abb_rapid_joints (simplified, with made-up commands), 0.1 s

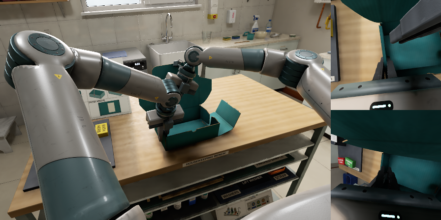R joints 104 17 -95 77 -63 69 -126, 684 57 112, 2 45 -89, 6 -89 -45, 12. L joints 124 20 -127 111 -89 58 -89, 631 93 36, 35 3 -94, 8 -100 0, 9. Torso joints 567. Base. Camera 17 220 539, 84 -20 -51, -26 -97 -5
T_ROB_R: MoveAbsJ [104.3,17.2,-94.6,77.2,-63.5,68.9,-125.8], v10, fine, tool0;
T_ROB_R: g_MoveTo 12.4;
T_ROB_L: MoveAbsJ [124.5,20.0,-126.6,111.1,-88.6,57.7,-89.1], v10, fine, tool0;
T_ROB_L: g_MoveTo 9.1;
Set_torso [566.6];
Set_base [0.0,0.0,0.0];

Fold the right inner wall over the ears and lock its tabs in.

T_ROB_R: MoveAbsJ [107.1,28.8,-93.5,87.1,-63.4,67.9,-125.7], v500, fine, tool0;
T_ROB_R: g_MoveTo 19.4;
T_ROB_L: MoveAbsJ [124.2,20.2,-126.5,111.0,-88.2,57.6,-89.5], v30, fine, tool0;
T_ROB_L: g_MoveTo 6.5;
Set_torso [567.6];
Set_base [0.1,-0.1,0.0];
